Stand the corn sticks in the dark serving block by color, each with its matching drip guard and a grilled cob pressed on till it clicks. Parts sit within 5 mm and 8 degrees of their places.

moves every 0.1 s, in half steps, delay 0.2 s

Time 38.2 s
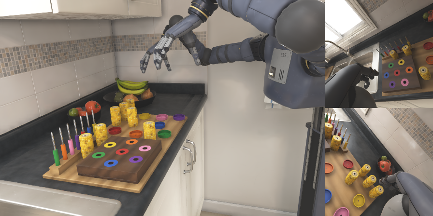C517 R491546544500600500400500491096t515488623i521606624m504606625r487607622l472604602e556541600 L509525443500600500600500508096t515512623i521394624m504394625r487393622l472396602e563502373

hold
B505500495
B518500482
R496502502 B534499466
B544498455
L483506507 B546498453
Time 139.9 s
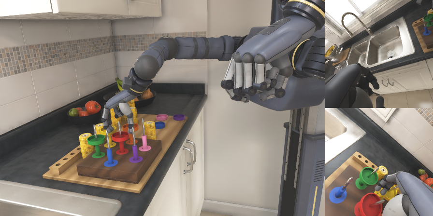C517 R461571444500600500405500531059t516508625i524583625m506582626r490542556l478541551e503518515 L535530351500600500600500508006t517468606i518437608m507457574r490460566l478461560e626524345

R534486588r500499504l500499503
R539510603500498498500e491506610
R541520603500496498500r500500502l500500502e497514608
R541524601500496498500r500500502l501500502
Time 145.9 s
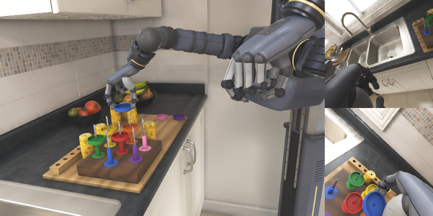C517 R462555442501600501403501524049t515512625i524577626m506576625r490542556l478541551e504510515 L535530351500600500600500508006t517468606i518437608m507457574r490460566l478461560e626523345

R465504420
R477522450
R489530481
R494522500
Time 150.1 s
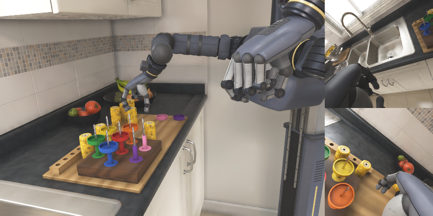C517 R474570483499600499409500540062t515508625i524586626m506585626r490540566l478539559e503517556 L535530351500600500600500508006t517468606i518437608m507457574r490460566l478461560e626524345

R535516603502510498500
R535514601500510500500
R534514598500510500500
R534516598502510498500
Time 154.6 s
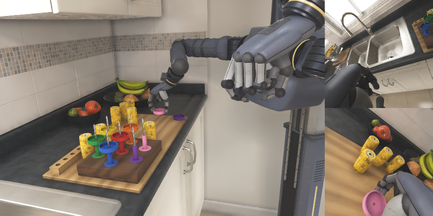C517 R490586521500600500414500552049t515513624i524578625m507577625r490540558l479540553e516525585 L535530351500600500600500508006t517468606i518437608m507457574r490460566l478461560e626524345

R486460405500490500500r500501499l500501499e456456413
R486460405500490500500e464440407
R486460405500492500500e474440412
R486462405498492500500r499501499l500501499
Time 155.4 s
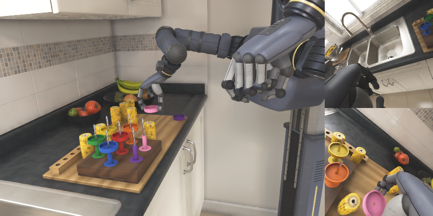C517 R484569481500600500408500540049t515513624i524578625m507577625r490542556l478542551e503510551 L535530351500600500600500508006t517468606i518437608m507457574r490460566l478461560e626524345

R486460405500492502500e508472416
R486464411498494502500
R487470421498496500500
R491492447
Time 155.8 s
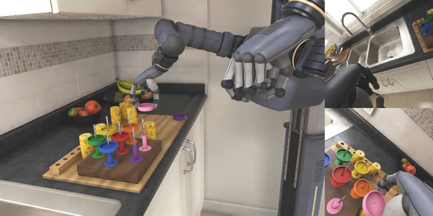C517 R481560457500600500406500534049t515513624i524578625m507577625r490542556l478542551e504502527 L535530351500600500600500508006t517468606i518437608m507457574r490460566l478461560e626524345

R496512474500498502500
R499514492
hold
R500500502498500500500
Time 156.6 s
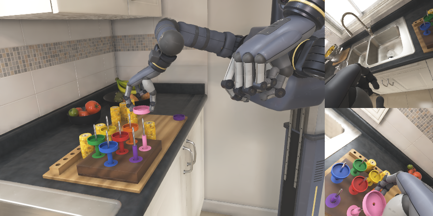C517 R479559447500600500405500532049t515513624i524578625m507577625r490542556l478542551e505503520 L535530351500600500600500508006t517468606i518437608m507457574r490460566l478461560e626524345

R502524500
R500524502
R500530502
R500538500
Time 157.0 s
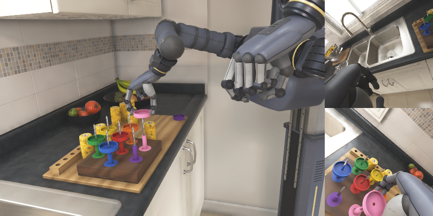C517 R479563446500600500405500532049t515513624i524578625m507577625r490542556l478542551e504505519 L535530351500600500600500508006t517468606i518437608m507457574r490460566l478461560e626524345

R500548500
R500552500
R502544500
R500532500
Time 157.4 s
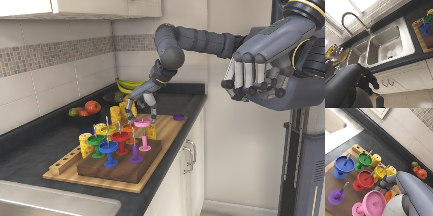C517 R479573447500600500405500532049t515513624i524578625m507577625r490542556l478542551e503510518 L535530351500600500600500508006t517468606i518437608m507457574r490460566l478461560e626524345

R500516500
hold
hold
R500502502t501510499i499496500m500495499r500501500
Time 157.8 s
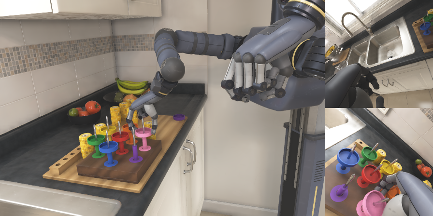C517 R479578446500600500405500532049t515513624i524578625m507577625r490542556l478542551e503513518 L535530351500600500600500508006t517468606i518437608m507457574r490460566l478461560e626524345

R500504502t500503500i500499500m500498500r500501500
Rt500499500i500501500m500501500r500499500
R500498500t500498500i500502500m500502500r500499500
R500484500t500497500i500503500m500503500
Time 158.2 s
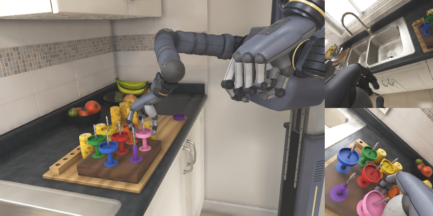C517 R479579447500600500405500532051t515512624i524579625m507578626r490543556l478542551e503513518 L535530351500600500600500508006t517468606i518437608m507457574r490460566l478461560e626524345

R502464500t500496500i500504500m500504500
R503440508500504500500i500505500m500506500r500499502l501498503
R509428523500510500500t500498500r500499506l501497505
R521446553500518500500l501498506
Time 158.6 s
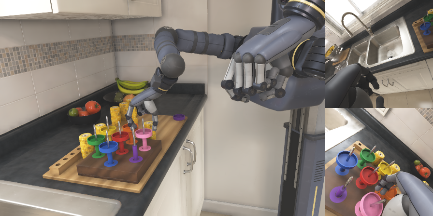C517 R480574447500600500405500532058t515509624i524582625m507581626r490542556l478542551e503511518 L535530351500600500600500508006t517468606i518437608m507457574r490460566l478461560e626524345

R531474580500524500500
R534498592500530500500t500501500r500500502l500500504e504466554
R536514595502534498500r500500502l500500502e515444547
R534516590502536498500r500500502l500500502e522438538
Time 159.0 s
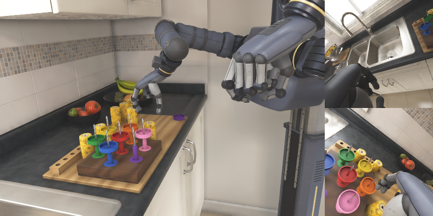C517 R485564460499600499411500546062t515507624i524585625m507585626r490541562l479539557e503504526 L535530351500600500600500508006t517468606i518437608m507457574r490460566l478461560e626524345

R532516584502538498500r500500502e513464539
R531516580500538498500r500500502e509480541
R529516580500536498500e512478537
R529516580502536500500e511482539
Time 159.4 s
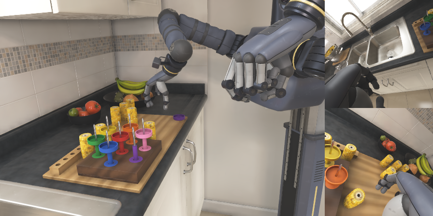C517 R493568481500600499430500571062t515508624i524585625m507585626r490541565l478539559e507493538 L535530351500600500600500508006t517468606i518437608m507457574r490460566l478461560e626524345

R531514578502536500500e507496543
R531514576500536498500e505504550
R529514578500536498500
R529516580500536498500
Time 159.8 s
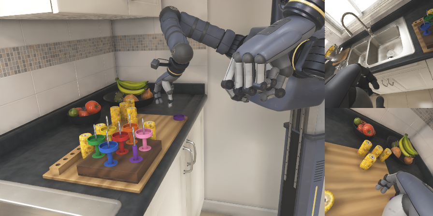C517 R499571498500600499451500587062t515508624i524585625m507585626r490541565l478539559e509491548 L535530351500600500600500508006t517468606i518437608m507457574r490460566l478461560e626524345

R530516584502536500500
R534516588502536500500
R536516591500534500500
R534516590500530498500e533516580
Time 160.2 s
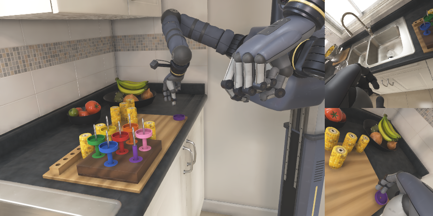C517 R505574515499600500474500597062t515508624i524585625m507585626r490541565l478539559e511493559 L535530351500600500600500508006t517468606i518437608m507457574r490460566l478461560e626523345

R532516584500524498500
R524512562502516500500
R515506539502510500500
R507502518
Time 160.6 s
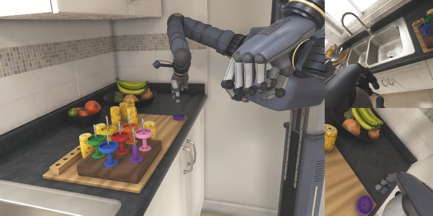C517 R513578535500600499496501600062t515508624i524585625m507585626r490541565l478539559e519498580 L535530351500600500600500508006t517468606i518437608m507457574r490460566l478461560e626524345

hold
hold
hold
R500514500
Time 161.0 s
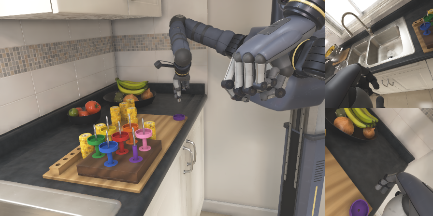C517 R514578537500600500498500600062t515508624i524585625m507585626r490541565l478539559e520499582 L535530351500600500600500508006t517468606i518437608m507457574r490460566l478461560e626524345

R500532498
R500554498
R498568500
R500566500e477528480
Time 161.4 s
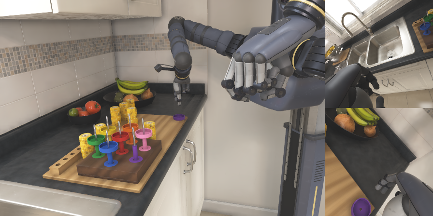C517 R514585537500600500497500600062t515508624i524585625m507585626r490541565l478539559e518502580 L535530351500600500600500508006t517468606i518437608m507457574r490460566l478461560e626524345

R500556500
R502544500e486534493
R502530500e492536501
R500516500e497526508
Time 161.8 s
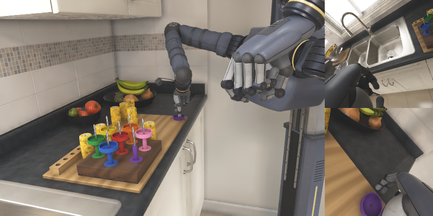C517 R514598537500600500497500600062t515508624i524585625m507585626r490541565l478539559e513509577 L535530351500600500600500508006t517468606i518437608m507457574r490460566l478461560e626524345

hold
hold
Rt500504500i500496500m500496500
Rt500505500i500495500m500495500
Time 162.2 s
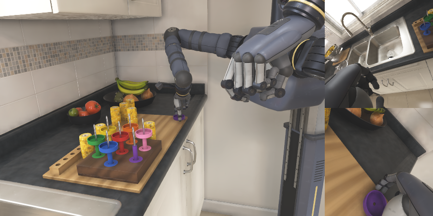C517 R514600537500600500497500600062t515508624i524585625m507585626r490541565l478539559e513513578 L535530351500600500600500508006t517468606i518437608m507457574r490460566l478461560e626524345

Ri500495500m500495500
Rt500504500i500495500m500495500
Rt500504500i500495500m500494500
Rt500499500i500498500m500499500
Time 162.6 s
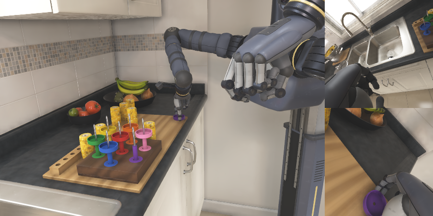C517 R514600537500600500497500600052t515512625i524580625m507580626r490541565l478539559e513512578 L535530351500600500600500508006t517468606i518437608m507457574r490460566l478461560e626524345

Rt500504500i499499500m500499499
Rt500510499i499497500m500497499r500500498l501500498
R500498500t500514498i499496499m500495498r500500497
R500484500t500512499i500495499l501501497
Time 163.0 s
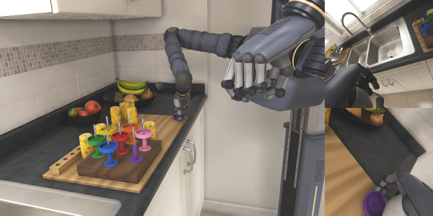C517 R514600537500600500497500600051t515513625i524578626m507579625r490541565l478539559e513512578 L535530351500600500600500508006t517468606i518437608m507457574r490460566l478461560e626524345

R498466496t501512499i500493499m499493499r500500497
R493448480500494500500r500500497l501500498
R485438457500486500500l500500498
R474448432500480500500m500493499r500500497l500500498
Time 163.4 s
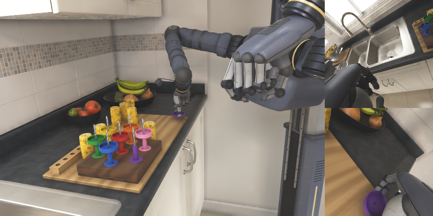C517 R513593535500600500496500600049t515514624i524578625m506578625r490541561l479540556e514509578 L535530351500600500600500508006t517468606i518437608m507457574r490460566l478461560e626524345

R466460414500478500500e471466420
R464466405500474500500r500501497l500501498
R464468405500472500500
R466468408500470500500
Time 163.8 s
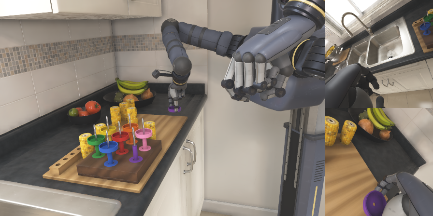C517 R506583517500600500479500598049t515513625i524578625m506578626r490541558l479540554e508501563 L535530351500600500600500508006t517468606i518437608m507457574r490460566l478461560e626523345

R466468410500466500500r500501499l500501498
R466468410500464500500e501464424
R466468408498466500500e509454424
R466466408498466500500r499501499e508468432
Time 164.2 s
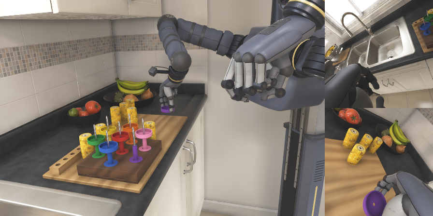C517 R500577499500600500458500591049t515513625i524578625m506578626r490542557l478542552e506499550 L535530351500600500600500508006t517468606i518437608m507457574r490460566l478461560e626523345

R466466408498464502500
R464468409500464502500
R464468409500464500500
R464468409498464500500
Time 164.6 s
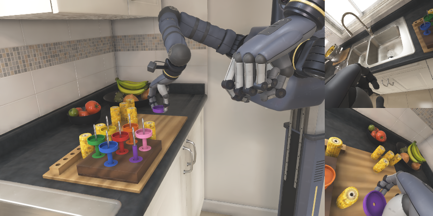C517 R491568476500600501433500574049t515513625i524578625m506578626r489543556l478542551e508491531 L535530351500600500600500508006t517468606i518437608m507457574r490460566l478461560e626523345

R466466408498466502500
R466466408498468502500
R464468407498470500500e508512446
R464468409498472500500e510514443
